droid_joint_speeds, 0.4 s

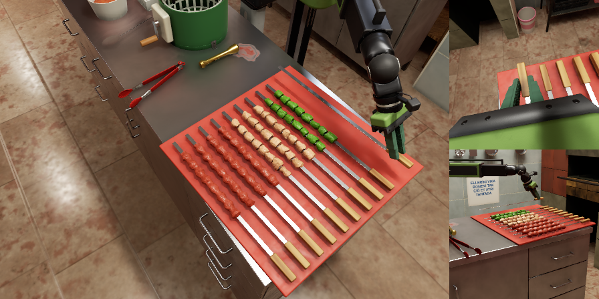R joints 35 147 24 -64 -45, 742 -373 94, 57 4 -82, 7 -100 0, 19. Torso joints 704. Camera 889 -1061 888, -46 31 -83, 57 82 -1

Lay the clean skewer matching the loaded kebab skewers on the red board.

[0.00, 0.000, 0.00, 0.00, 0.00, 1.00, -0.025]
